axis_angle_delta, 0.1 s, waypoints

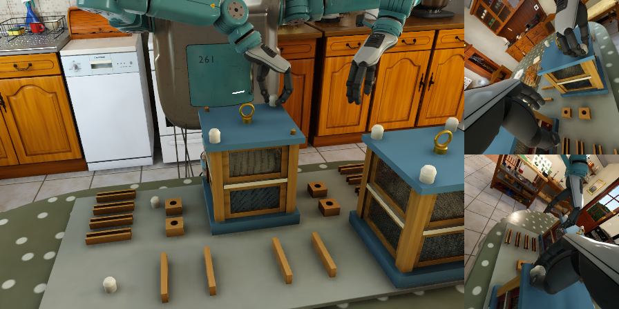R 374 98 263, -2 1 -100, 51 86 0, 14, tips 15 31 124, 21 60 125, 4 60 125. L 449 288 285, 0 0 -100, -64 77 0, 60, tips 15 -9 125, 21 -84 126, 4 -84 125. Base. Camera 1233 -149 591, -87 14 -48, 17 98 -3

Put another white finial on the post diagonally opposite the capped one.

right position: 0.0 0.0 -0.2; rotation: -0.63 -0.78 -0.03 0.5; gripper: 0.1; thumb: 0.1 1.3 -0.4; index: -0.1 -0.9 -0.3; middle: 0.0 -0.4 -0.2
left position: 0.1 0.0 0.1; rotation: -0.20 0.06 -0.98 0.4; gripper: 6.0; thumb: 0.0 0.0 0.0; index: 0.0 0.0 0.0; middle: 0.0 0.0 0.0
base: 0.0 0.0 0.0
